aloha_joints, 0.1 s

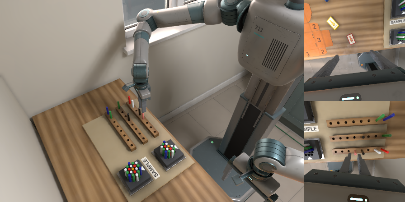R joints 63 56 -86 109 70 -78 66, 526 -330 139, -1 0 -100, -21 -98 0, 26. L joints 76 55 -83 117 -99 90 -119, 529 294 272, 0 0 -100, 0 -100 0, 128. Torso joints 945. Base. Camera 944 355 1049, -39 -56 -73, -82 58 -1
[1.328, 0.966, -1.446, 2.040, -1.728, 1.563, -2.075, 1.00, 1.099, 0.979, -1.497, 1.897, 1.219, -1.359, 1.157, 0.20, 0.945, 0.000, 0.000, 0.000]

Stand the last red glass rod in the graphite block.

[1.329, 0.965, -1.445, 2.040, -1.727, 1.565, -2.075, 1.00, 1.097, 1.095, -1.495, 1.842, 1.264, -1.304, 0.993, 0.21, 0.945, 0.000, 0.000, 0.000]
